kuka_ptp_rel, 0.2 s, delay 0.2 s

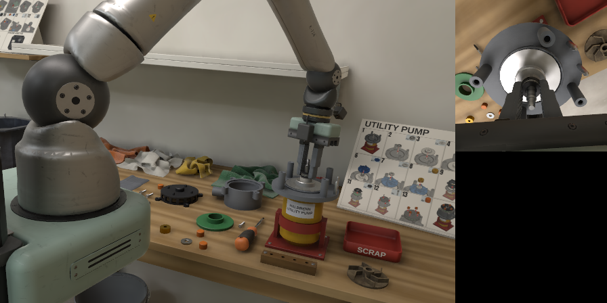R joints 27 40 5 96 -5 49 -4, 526 -213 186, -8 2 -100, -28 -96 0, 22. Torso joints 581. Base. Camera -325 -480 448, 84 48 -25, 51 -86 7

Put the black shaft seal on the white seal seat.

GRIP(37.4)
